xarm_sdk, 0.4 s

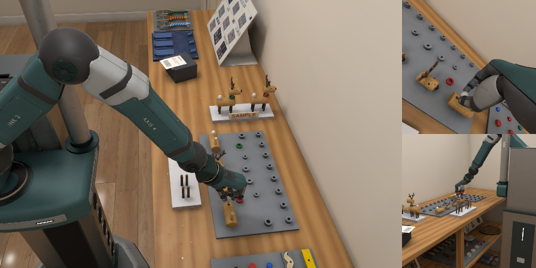R 64 572 900, 0 -1 -100, 3 100 -1, 2, tips 16 34 124, 17 58 125, 7 43 68. Base. Camera 595 404 1707, -70 10 -71, 13 99 2
arm.set_servo_cartesian([64.1, 572.3, 900.0, -179.7, 0.2, 178.4])
arm.set_gripper_position(16)
arm.move_thumb(15.6, 34.2, 123.8)
arm.move_index(16.5, 58.5, 124.9)
arm.move_middle(6.7, 43.4, 68.2)
base.move(0.0, 0.0, 0.0)

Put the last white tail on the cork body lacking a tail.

arm.set_servo_cartesian([63.3, 573.4, 889.4, -180.7, 1.3, 179.9])
arm.set_gripper_position(0)
arm.move_thumb(15.7, 38.8, 123.3)
arm.move_index(17.0, 54.5, 123.7)
arm.move_middle(6.6, 43.4, 68.7)
base.move(0.2, 0.0, 0.0)
